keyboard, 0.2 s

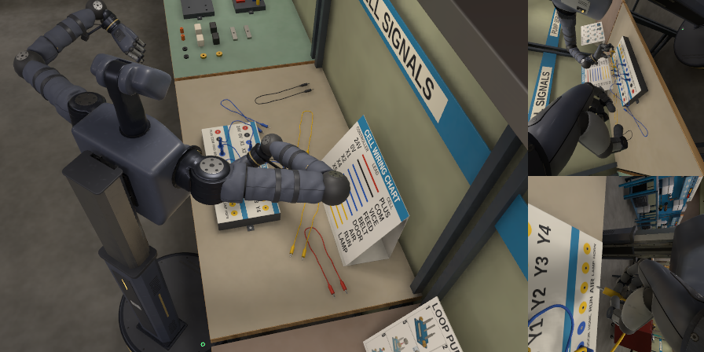R -115 1273 958, -56 77 32, -50 0 -87, 0, tips 18 35 106, 19 55 108, 7 45 62, -10 43 56, -22 42 51. L -445 1094 1405, 52 82 23, -45 3 89, 13, tips 18 -28 107, 17 -67 108, 6 -43 75, -10 -40 66, -22 -39 60. Base. Camera 1385, 1 79 61, 100 -1 0

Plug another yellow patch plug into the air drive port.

R> a4 f16
